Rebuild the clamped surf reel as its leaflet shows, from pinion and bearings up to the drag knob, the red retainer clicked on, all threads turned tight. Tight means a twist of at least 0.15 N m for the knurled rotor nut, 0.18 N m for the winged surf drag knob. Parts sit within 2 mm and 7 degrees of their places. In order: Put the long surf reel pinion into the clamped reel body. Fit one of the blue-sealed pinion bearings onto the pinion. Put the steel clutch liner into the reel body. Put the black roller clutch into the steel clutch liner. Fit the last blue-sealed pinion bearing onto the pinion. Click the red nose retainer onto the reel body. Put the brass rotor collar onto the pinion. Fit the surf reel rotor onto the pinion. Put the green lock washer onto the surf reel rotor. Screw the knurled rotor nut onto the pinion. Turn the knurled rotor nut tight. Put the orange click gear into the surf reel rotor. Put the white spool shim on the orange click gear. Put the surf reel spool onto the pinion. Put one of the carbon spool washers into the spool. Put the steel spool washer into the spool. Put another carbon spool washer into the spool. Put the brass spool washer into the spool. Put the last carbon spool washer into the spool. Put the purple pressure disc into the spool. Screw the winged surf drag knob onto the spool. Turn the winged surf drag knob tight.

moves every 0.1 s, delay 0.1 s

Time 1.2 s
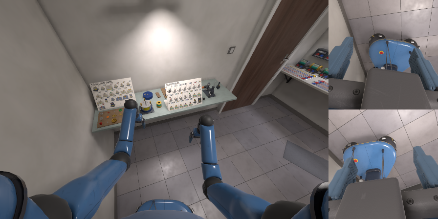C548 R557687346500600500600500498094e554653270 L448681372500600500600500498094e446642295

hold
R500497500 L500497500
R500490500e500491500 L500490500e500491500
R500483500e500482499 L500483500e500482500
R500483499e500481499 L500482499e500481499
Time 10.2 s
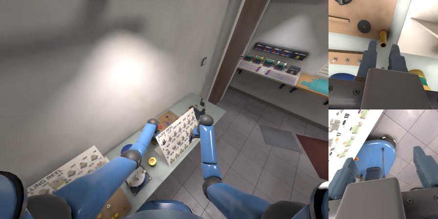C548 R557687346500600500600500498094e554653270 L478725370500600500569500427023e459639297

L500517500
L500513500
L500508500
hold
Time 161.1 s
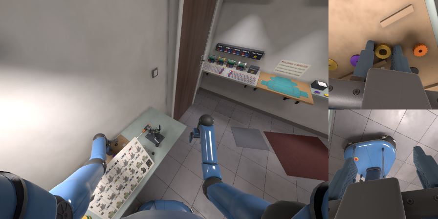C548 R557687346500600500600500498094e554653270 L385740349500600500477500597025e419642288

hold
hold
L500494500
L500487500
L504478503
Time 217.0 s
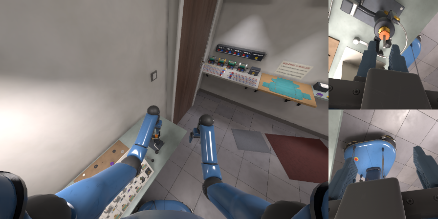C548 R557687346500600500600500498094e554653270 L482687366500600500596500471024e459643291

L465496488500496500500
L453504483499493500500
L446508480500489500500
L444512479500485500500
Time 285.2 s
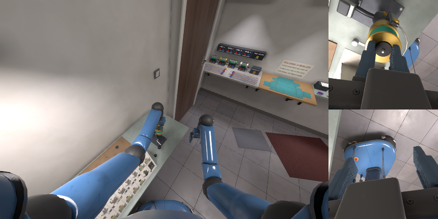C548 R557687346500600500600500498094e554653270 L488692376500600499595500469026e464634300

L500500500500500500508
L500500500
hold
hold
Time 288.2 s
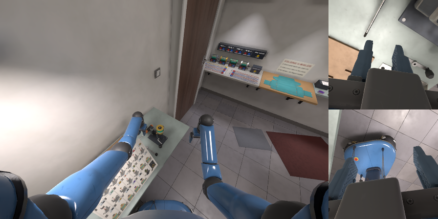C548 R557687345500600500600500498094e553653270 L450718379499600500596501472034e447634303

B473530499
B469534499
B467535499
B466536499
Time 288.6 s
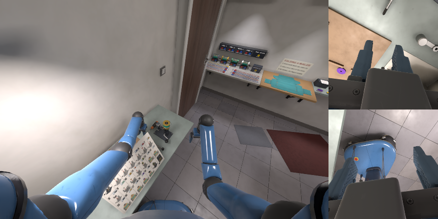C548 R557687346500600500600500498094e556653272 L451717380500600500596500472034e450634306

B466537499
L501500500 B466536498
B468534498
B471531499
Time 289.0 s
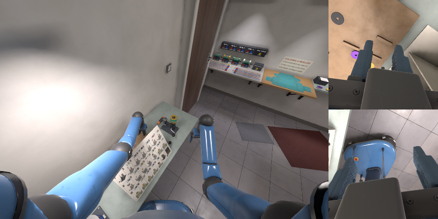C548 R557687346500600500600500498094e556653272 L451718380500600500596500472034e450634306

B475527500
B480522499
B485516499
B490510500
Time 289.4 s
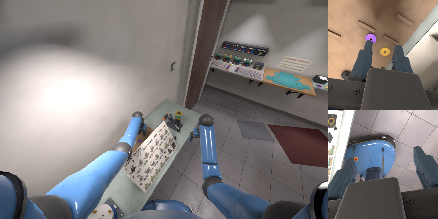C547 R558686347500600500600500498094e556653272 L452717380500600500596500472034e450634306

hold
hold
hold
hold
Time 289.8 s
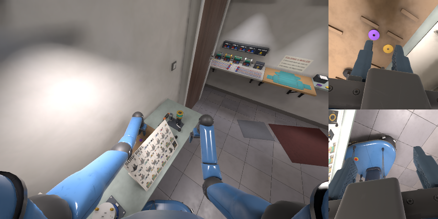C548 R557687346500600500600500498094e554653270 L451717380500600500596500472034e448634304

hold
hold
L499503495 B500500500
L501508491
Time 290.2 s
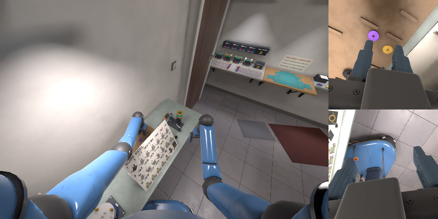C548 R557687346500600500600500498094e554653270 L451718380500600500596500472034e448634304

L503516485
L503522479
L503525475
L502523476
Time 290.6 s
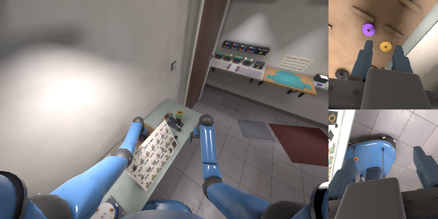C548 R557687346500600500600500498094e554653270 L452726372500600500596500472034e448639298

L501517482
L500510489
L500504495
hold
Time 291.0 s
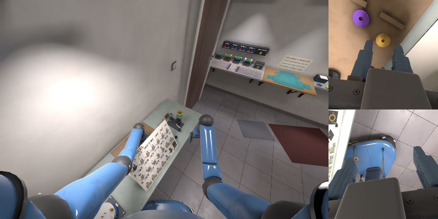C548 R557687346500600500600500498094e554653271 L453732365500600500596500472034e448644292

hold
L500500500
hold
L500500500
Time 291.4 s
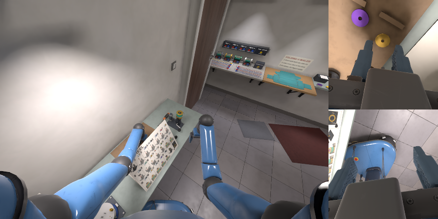C548 R557687346500600500600500498094e554653270 L452733365500600500596500472034e448644291

L500504500
L500508500
L500513501500499500500
L499516501
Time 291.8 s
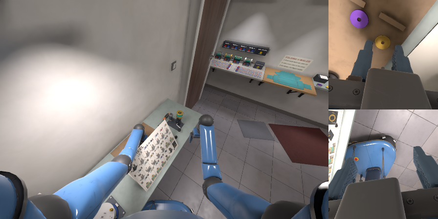C548 R557687346500600500600500498094e554653270 L453735365500600500596500472034e448643293

L499513501
L500507500
L500503500
hold
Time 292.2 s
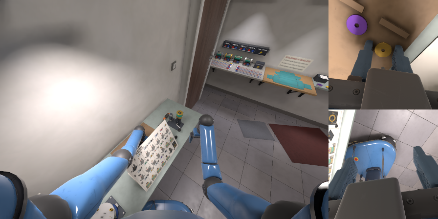C548 R557687346500600500600500498094e554653270 L452740365500600500596500473034e448639297

hold
hold
L500501499500500500486
hold
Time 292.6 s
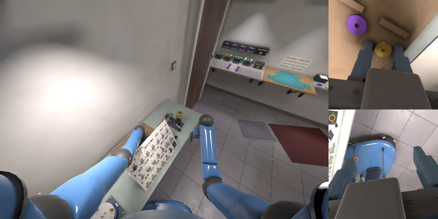C548 R557687346500600500600500498094e554653270 L452740366500600500596500472034e448639298

L500501500
hold
hold
hold
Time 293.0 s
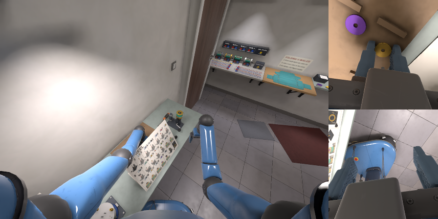C548 R557687346500600500600500498094e554653270 L452740366500600500596500472027e448639298

hold
L500501499
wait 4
L500496499
L500489500
L501477502
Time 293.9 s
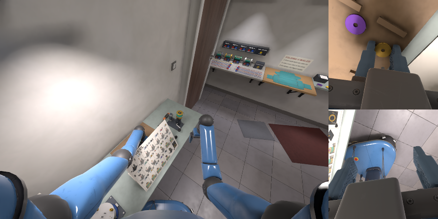C548 R557687346500600500600500498094e554653270 L452739365500600500596500473027e448640297

L503466503
L506455507500499500500
L510448512500498500500
L513446517500498500500
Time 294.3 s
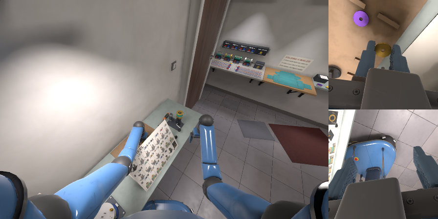C548 R557687346500600500600500498094e554653270 L454725368500600501596500473027e448644291

L514447519499498500500
L512455517499498500500
L509464513500498500500
L507476508
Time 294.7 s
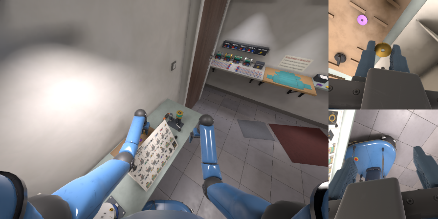C548 R557687346500600500600500498094e554653270 L459703375500600500597500476027e451641295

L504486505
L502493503
hold
hold
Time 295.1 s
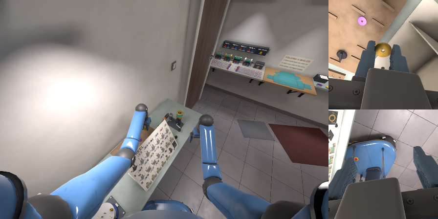C548 R557687346500600500600500498094e554653270 L461695378500600500597500477027e452639298

hold
B501499500
B504496500
B509491500
B514487500
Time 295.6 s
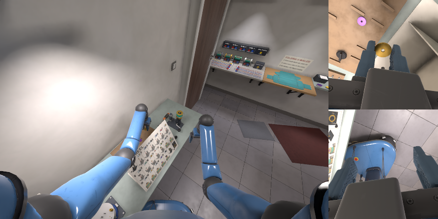C548 R558686346500600500600500498094e555653271 L462695378500600501597500477027e452639299

B518483500
L502501502 B522479500
B526475500
B528473500
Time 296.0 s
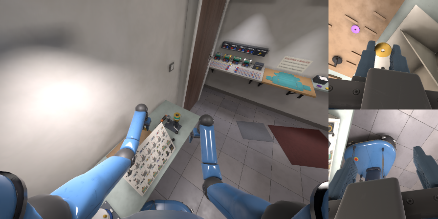C548 R558686346500600500600500498094e554653271 L461695378500600501597500477027e452639298

B530472500
B531471499
B532469499
B531469500
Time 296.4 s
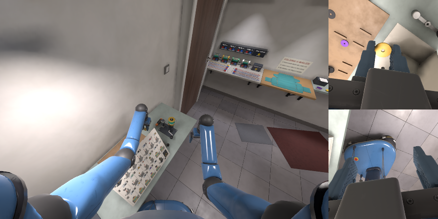C548 R557687346500600500600500498094e554653270 L461695378500600500597500477027e452639298

B531470500
B530472500
B527474500
B524476500
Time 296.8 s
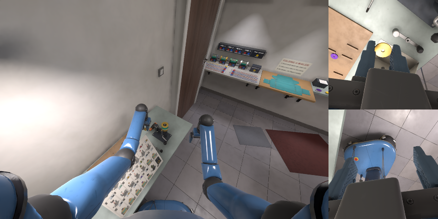C548 R557687346500600500600500498094e553653270 L461695377500600500597501477027e451639298

B521479500
B518483500
B514487500
B509492500
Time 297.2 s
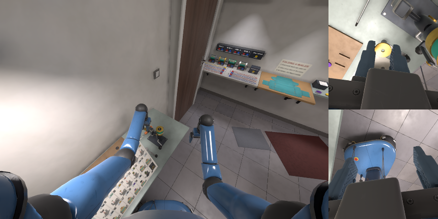C548 R557687346500600500600500498094e553653270 L461695377500600500597500477027e451639298

B504496500
hold
hold
hold
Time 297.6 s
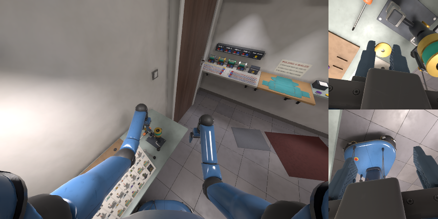C548 R557687346500600500600500498094e554653270 L461696377500600500597500477027e451639297

hold
hold
L502500501
L505496499
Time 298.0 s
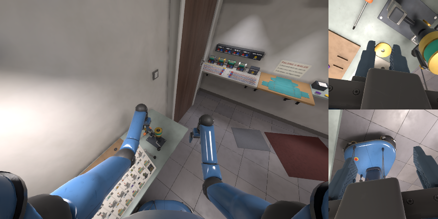C548 R557687346500600500600500498094e554653270 L461695378500600500597500477027e452639298

L509491497500501500500
L518485495500503500500
L527480494500504500500
L532483493500504500500
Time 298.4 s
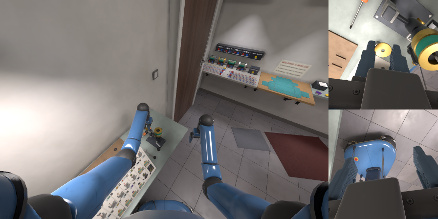C548 R557687346500600500600500498094e554653270 L466692377500600500597500475027e454639297

L534489494500504500500
L534496494499503500500
L531501494
L521504496
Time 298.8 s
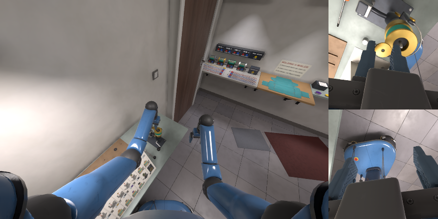C548 R557687346500600500600500498094e554653270 L480687374499600500595501470027e460638297

L510505498
L503504499
hold
hold
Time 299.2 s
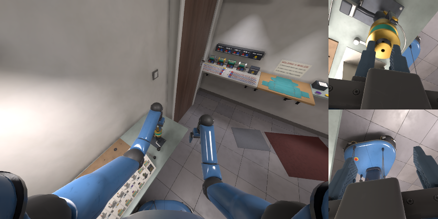C548 R557687346500600500600500498094e554653270 L487689373499600500595500470027e462638297

hold
hold
L500500500
L500502500
L500504500
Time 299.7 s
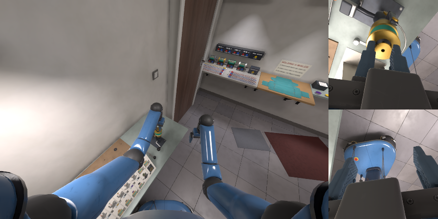C548 R557687346500600500600500498094e554653270 L486689373500600500595500470027e462638297

L500504499
L500504499
L500505500
L500503500
